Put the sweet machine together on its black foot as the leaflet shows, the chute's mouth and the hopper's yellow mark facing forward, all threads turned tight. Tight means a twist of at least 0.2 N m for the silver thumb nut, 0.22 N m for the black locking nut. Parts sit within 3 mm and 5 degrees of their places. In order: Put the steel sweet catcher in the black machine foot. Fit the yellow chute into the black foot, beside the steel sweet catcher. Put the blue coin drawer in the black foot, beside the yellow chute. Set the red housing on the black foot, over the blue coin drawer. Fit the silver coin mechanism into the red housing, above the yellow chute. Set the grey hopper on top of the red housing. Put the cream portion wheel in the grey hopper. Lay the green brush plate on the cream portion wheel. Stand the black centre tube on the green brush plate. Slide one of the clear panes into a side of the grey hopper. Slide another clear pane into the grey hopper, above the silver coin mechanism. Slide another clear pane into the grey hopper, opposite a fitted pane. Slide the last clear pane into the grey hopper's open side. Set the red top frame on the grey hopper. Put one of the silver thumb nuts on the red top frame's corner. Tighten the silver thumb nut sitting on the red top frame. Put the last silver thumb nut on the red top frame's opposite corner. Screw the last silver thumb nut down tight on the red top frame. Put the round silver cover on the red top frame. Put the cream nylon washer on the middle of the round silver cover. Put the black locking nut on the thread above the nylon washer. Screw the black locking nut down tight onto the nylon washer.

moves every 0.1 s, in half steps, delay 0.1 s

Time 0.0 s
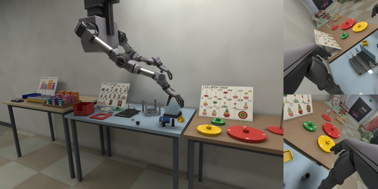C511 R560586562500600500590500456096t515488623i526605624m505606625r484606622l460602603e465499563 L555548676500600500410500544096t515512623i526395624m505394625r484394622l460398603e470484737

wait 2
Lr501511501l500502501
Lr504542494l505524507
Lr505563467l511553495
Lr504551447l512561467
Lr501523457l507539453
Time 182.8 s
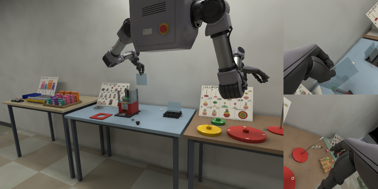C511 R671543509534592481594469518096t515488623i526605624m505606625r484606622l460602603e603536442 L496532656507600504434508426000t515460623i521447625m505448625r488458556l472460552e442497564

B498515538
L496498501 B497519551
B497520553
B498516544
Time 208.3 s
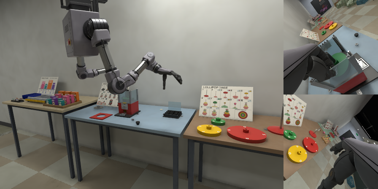C511 R550543534525592470594470484096t515488623i526605624m505606625r484606622l460602603e463536494 L445573674504600496411505546001t515461624i521444626m505444625r488457556l472460551e360523640

Lt500503500i500497500m500497500
Lt500507500i501493500m500494500r500501503l500501502
Li501495500m500495500r500502506l501502505
Lr500503507l501503506
Lr500501506l500502505
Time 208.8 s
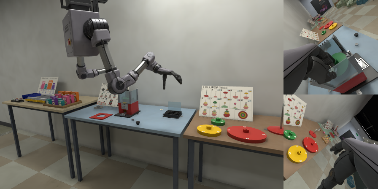C511 R550543534525592470594470484096t515488623i526605624m505606625r484606622l460602603e463536494 L445573674504600496411505546013t515467624i522439626m505439625r489460561l473462555e360523640

Lr500500504l500501504
L500496500r500500503
L500480500
L500464502
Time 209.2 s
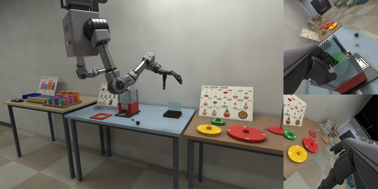C511 R550543534525592470594470484096t515488623i526605624m505606625r484606622l460602603e463536494 L445572674504600496411505545014t515468624i522439626m505439625r489460565l473463559e359523641

L500458502
L500462500
L500476500
hold
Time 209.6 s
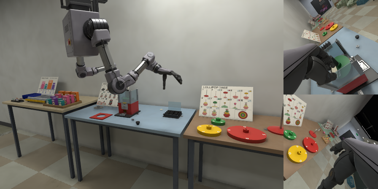C511 R550543534525592470594470484096t515488623i526605624m505606625r484606622l460602603e463536494 L445563675504600497411505546014t515468624i522439626m505439625r489460566l473463559e357520644

hold
hold
hold
L505494507500480500500t500502500i500498500m500498500
L513486512500458502500
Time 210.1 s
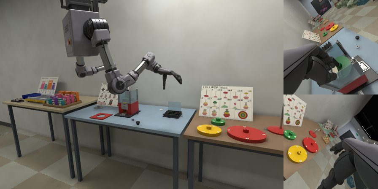C511 R550543534525592470594470484096t515488623i526605624m505606625r484606622l460602603e463536494 L445563675504600496410505544014t515468624i522439626m505438625r489460566l473463559e356520644

L514482516502444502500
L518482517502438502500
L518482517502438502500
L520480517502436502500
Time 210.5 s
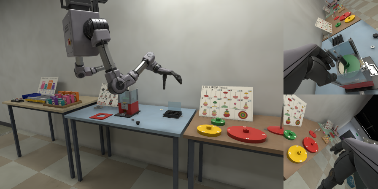C511 R550543534525592470594470484096t515488623i526605624m505606625r484606622l460602603e463536494 L448560678503600498400503504018t514470624i522437626m505437625r489460566l473463559e356523639

L518480519502438502500
L516482516502440502500
L516484516502444502500
L515486512500452502500
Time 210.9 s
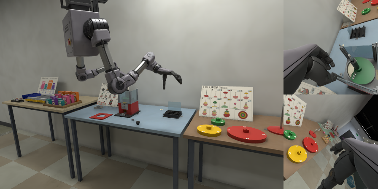C511 R550543534525592470594469484096t515488623i526605624m505606625r484606622l460602603e463536494 L452555683502600499410501457018t514470624i522437626m505437625r489460566l473463559e365530630

L507492507500472502500
L502498502
hold
L500500500502500500500
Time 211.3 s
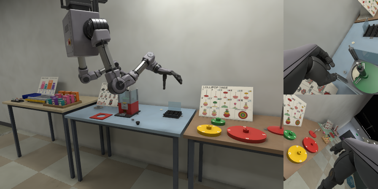C511 R550543534525592470594470484096t515488623i526605624m505606625r484606622l460602603e463536494 L453554683501600499416500446018t514470624i522437626m505437625r489460566l473463559e369532627

L500500500
L500500500
B501500499
B505499492
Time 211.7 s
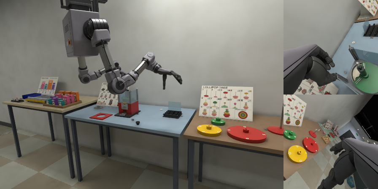C511 R550543534525592470594470484096t515488623i526605624m505606625r484606622l460602603e463536494 L454554684501600500416501446018t514470624i522437626m505437625r489460566l473463559e370532627

B514497479
B523495464
B532493451
B539491440
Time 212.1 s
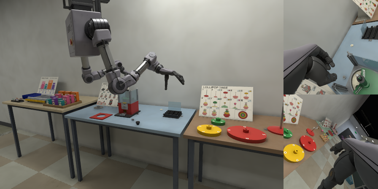C511 R555543525523592469593470477096t515488623i526605624m505606625r484606622l460602603e466536491 L470554682501600500412501452018t514470624i522437626m505437625r489460566l473463559e386532633

B544489433
B547488427
B547488426
B547488427
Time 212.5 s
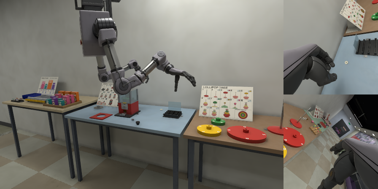C511 R569543496515592465585470457096t515488623i526605624m505606625r484606622l460602603e473536484 L522554668501600500404501474018t514470624i522437626m505437625r489460566l473463559e425532639

B543490434
B537491443
B530493453
B521495466
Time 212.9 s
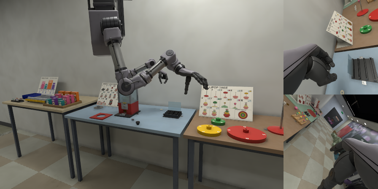C511 R574543475509592463577470444096t515488623i526605624m505606625r484606622l460602603e478536478 L556554652501600500401501489018t514470624i522437626m505437625r489460566l473463559e458532639

B512498481
hold
hold
hold
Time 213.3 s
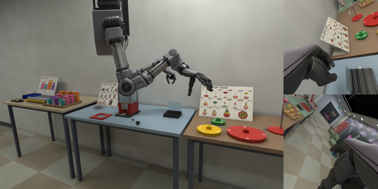C511 R575543468507592462574470440096t515488623i526605624m505606625r484606622l460602603e479536477 L565554646501600500400501494018t514470624i522437626m505437625r489460566l473463559e464532638

hold
hold
hold
hold
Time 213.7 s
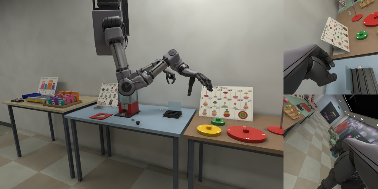C511 R575543468507592462574470440096t515488623i526605624m505606625r484606622l460602603e479536477 L565554646501600499400501494018t514470624i522437626m505437625r489460566l473463559e464532638

L502524502500480500500
L505550505500456502500
L514568504500444502500
L523572507500438502500
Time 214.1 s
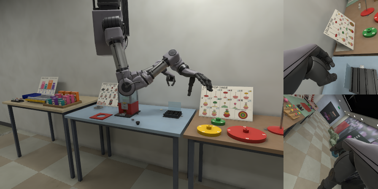C511 R575543468507592462574469440096t515488623i526605624m505606625r484606622l460602603e479536477 L567565647500600499407499464018t514470624i522437626m505437625r489460566l473463559e466536628

L525576507502436502500
L526578505502434502500
L524574505502438502500
L523574507500438500500
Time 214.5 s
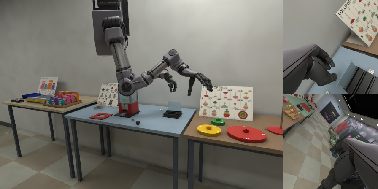C511 R575543468507592462574469440096t515488623i526605624m505606625r484606622l460602603e479536477 L572581649498600498433497426018t514470624i522437626m505437625r489460566l473463559e475537614

L521566507500444500500
L518552504500454500500
L512530502502474500500
L504510501502490500500
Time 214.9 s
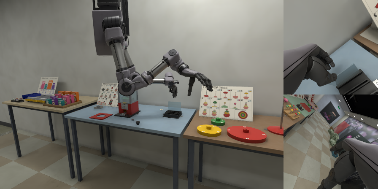C511 R575543468507592462574469440096t515488623i526605624m505606625r484606622l460602603e479536477 L575590650499600497455497411018t514470624i522437626m505437625r489460566l473463559e485534610

hold
hold
L500502500
hold
hold
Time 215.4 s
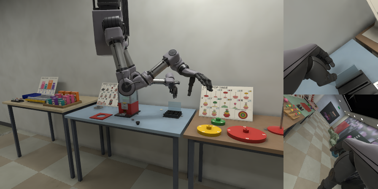C511 R575543468507592462574470440096t515488623i526605624m505606625r484606622l460602603e479536477 L575590650499600498456497410018t514470624i522437626m505437625r489460566l473463559e485534610

hold
hold
hold
L498500502
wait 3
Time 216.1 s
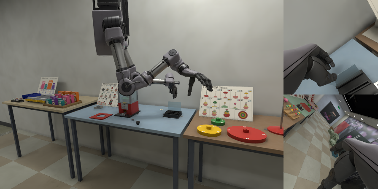C511 R575543468507592462574470440096t515488623i526605624m505606625r484606622l460602603e479536477 L575590650499600498456497410018t514470624i522437626m505437625r489460566l473463559e485534610

L500518500
L500536500
L500546500498500500500
L502544500
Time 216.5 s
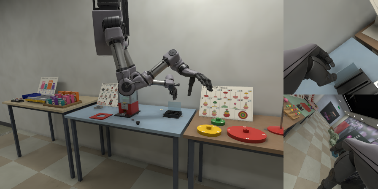C511 R575543468507592462574469440096t515488623i526605624m505606625r484606622l460602603e479536477 L575596650499600497456497410018t514470624i522437626m505437625r489460566l473463559e486534611

L502542500
L502536500500502502500
L500520498
L500506500498500500500
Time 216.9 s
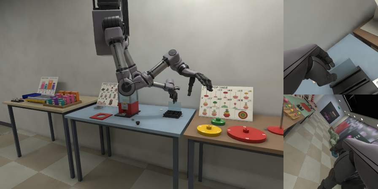C511 R575543468507592462574469440096t515488623i526605624m505606625r484606622l460602603e479536477 L575603650498600497455496411018t514470624i522437626m505437625r489460566l473463559e488533611

hold
hold
hold
Lt501496500i500505500m500504500
Lt501494500i499506500m500505500
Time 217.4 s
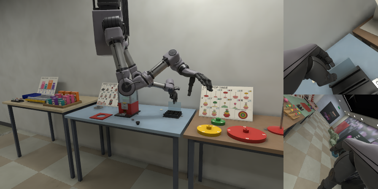C511 R575543468507592462574470440096t515488623i526605624m505606625r484606622l460602603e479536477 L575603650498600496455495411016t515469624i522437626m505437625r489460566l473463559e488533611

Li499506500m500505500
Lt500495500i499507500m500505500
Lt500496500i499507500m500505500
Lt500496500m500505500
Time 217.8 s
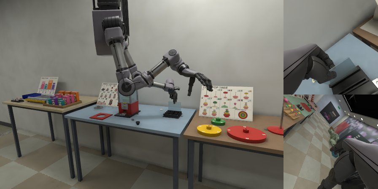C511 R575543468507592462574470440096t515488623i526605624m505606625r484606622l460602603e479536477 L575603650498600496455495411002t515462625i521446626m505444626r489460566l473463559e488533611

Lt500495500m500505500
Lt500495498i500505498m500502499
Lt501486494i499509496m500505496r500499498l500499498
Lt503478490i499513494m500508494r500500497l500500497
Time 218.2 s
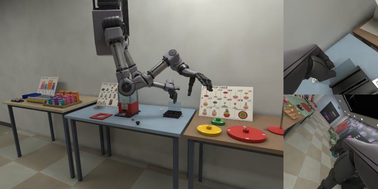C511 R575543468507592462574470440096t515488623i526605624m505606625r484606622l460602603e479536477 L575603650498600496455495411000t515461624i521448626m505447624r489460565l473462558e488533611

L500484500t503477490i499513494m500509495
L500454500m500508496r500500497l500500498
L488426496502504500500t503479491i499514495r500500497l500500498
L469404490502508498500l500500498
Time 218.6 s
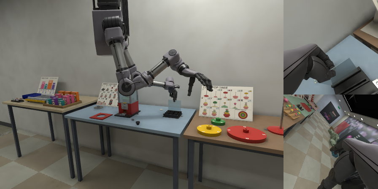C511 R575543468507592462574470440096t515488623i526605624m505606625r484606622l460602603e479536477 L574594650498600497454496411000t515460624i521448626m505447624r489460561l473462556e484534611

L450394483504510497500r500500497l500500498
L442388482504512497500
L442388482504514499500r500499497l500499498
L442388482504514499500
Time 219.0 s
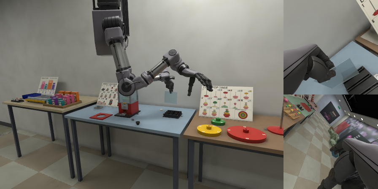C511 R575543468507592462574470440096t515488623i526605624m505606625r484606622l460602603e479536477 L563571646501600500447500415000t515460624i521448626m505447624r488460558l473462553e471538608

L440388480504514499500
L440390480504514497500i499514494r500499499l500499499
L444392482504514497500
L448398483502512498500
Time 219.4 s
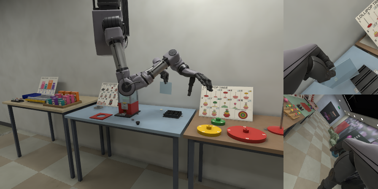C511 R575543468507592462574470440096t515488623i526605624m505606625r484606622l460602603e479536477 L550548643505600503438506421000t515460624i521448626m505447624r488458557l472461552e463539605

L453412486502510498500r500499499l500499499
L463430489502508498500
L477456493502506500500
L490478497
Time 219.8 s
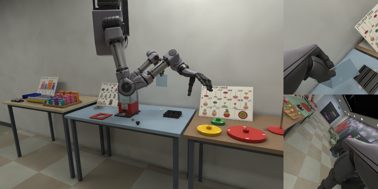C511 R575543468507592462574470440096t515488623i526605624m505606625r484606622l460602603e479536477 L542532640506600505433508426000t515460624i521448626m505447624r488457556l472460551e464539602

hold
hold
B499500501
B494504503
B485510508
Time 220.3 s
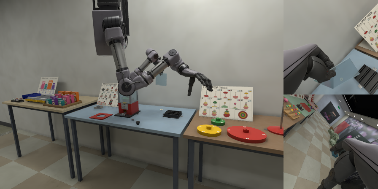C511 R575543469507592462574469440096t515488623i526605624m505606625r484606622l460602603e478536477 L541532641506600505434508425000t515460624i521448626m505447624r488457556l472460551e464539602

B474518513
B463525518
B455530522
B449533525
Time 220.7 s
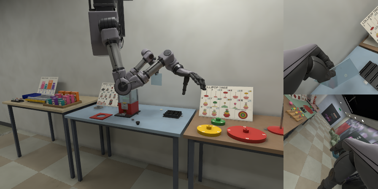C511 R563543484509592462577470444096t515488623i526605624m505606625r484606622l460602603e467536488 L522532654506600505438508422000t515460624i521448626m505447624r488457556l472460551e446539611

B447534527
L500500500 B446534527
B448533526
B453530523
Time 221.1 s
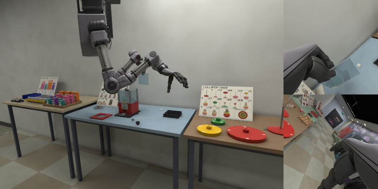C511 R544544506512592463581470450096t515488623i526605624m505606625r484606622l460602603e448536502 L489532672505600506444507418000t515460624i521448626m505447624r488457556l472460551e417539624

B461526520
Lt504479491m500507497 B470520516
B479514511
B490507505
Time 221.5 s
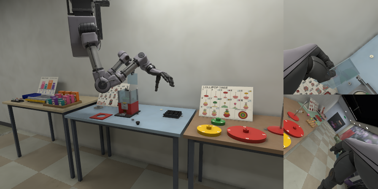C511 R532544518514592464583470454096t515488623i526605624m505606625r484606622l460602603e436536510 L470532682505600506448508415000t515460624i521448626m505447625r488457556l472460551e399539630

hold
hold
hold
hold
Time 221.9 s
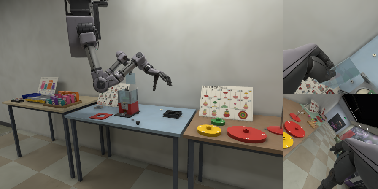C511 R531543519514592464584469455096t515488623i526605624m505606625r484606622l460602603e436536510 L468532682505600506448508415000t515460624i521448626m505447625r488457556l472460551e399539630

hold
hold
L500518500
L502534498
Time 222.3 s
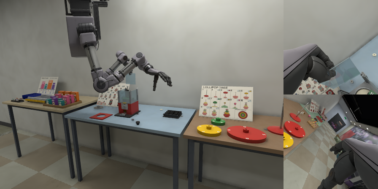C511 R531543519514592464584470455096t515488623i526605624m505606625r484606622l460602603e435536510 L468532683505600506448508415000t515460624i521448626m505447625r488457556l472460551e398539630

L500528498
L500510500
hold
hold
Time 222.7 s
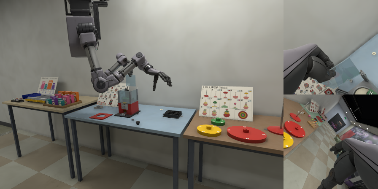C511 R531543519514592464584470455096t515488623i526605624m505606625r484606622l460602603e435536510 L468537682505600506448507415000t515460624i521448626m505447625r488457556l472460551e395539629

hold
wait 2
L504498501
hold
L502500498
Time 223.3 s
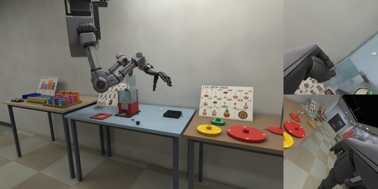C511 R531543519514592464584469455096t515488623i526605624m505606625r484606622l460602603e435536510 L469537683505600506448508415000t515460624i521448626m505447625r488457556l472460551e396539629

hold
hold
L500504498502490498500
L500508498504480497500
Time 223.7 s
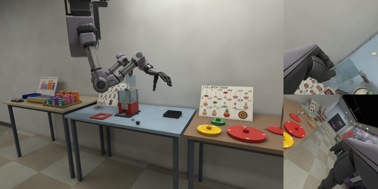C511 R531543519514592464584470455096t515488623i526605624m505606625r484606622l460602603e435536510 L469538682505600507452509412000t515460624i521448626m505447625r488457556l472460551e396539627

L501514496504484499500
L500518498502492498500
L498520500
L498518500500498500500
